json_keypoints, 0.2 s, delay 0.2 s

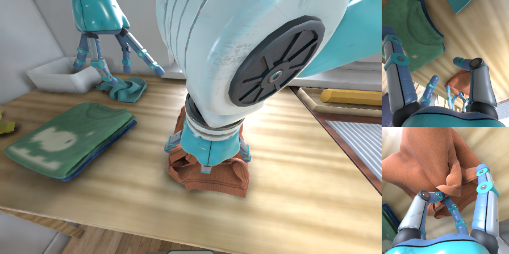R 323 -29 43, 33 -4 -94, -93 13 -33, 0, tips 0 -9 121, 76 0 122, 0 4 118, -75 0 122. L 461 156 144, 0 0 -100, 99 -14 0, 44, tips 0 29 123, 95 0 109, 0 -28 123, -93 0 111. Base. Head 0 42. Camera 161 0 257, 74 0 -67, 0 -100 0
{"right": {"points": [283.3, -24.9, 156.6, 332.2, -30.8, 46.7, 313.5, -28.1, 40.1], "thumb": [0.0, -8.7, 120.9], "index": [75.6, 0.0, 122.2], "middle": [0.0, 3.9, 117.7], "ring": [-75.4, 0.0, 122.0]}, "left": {"points": [460.9, 155.5, 264.3, 492.2, 151.0, 144.3, 429.2, 160.3, 144.4], "thumb": [0.0, 28.7, 123.3], "index": [95.3, 0.0, 109.4], "middle": [0.0, -28.5, 123.3], "ring": [-92.9, 0.0, 111.5]}, "base": [0.0, 0.0, 0.000], "head": [0.002, 0.734]}

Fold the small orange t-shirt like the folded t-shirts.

{"right": {"points": [278.8, -24.0, 157.8, 325.6, -29.8, 47.0, 306.8, -27.1, 40.7], "thumb": [0.0, -7.7, 117.9], "index": [89.3, 0.0, 114.2], "middle": [0.0, 3.9, 115.7], "ring": [-87.4, 0.0, 116.0]}, "left": {"points": [460.9, 155.5, 264.2, 492.5, 151.0, 144.2, 429.3, 160.3, 144.2], "thumb": [0.0, 28.0, 123.3], "index": [96.8, 0.0, 108.5], "middle": [0.0, -28.1, 123.2], "ring": [-96.3, 0.0, 108.2]}, "base": [-0.2, 0.0, 0.000], "head": [0.000, 0.734]}
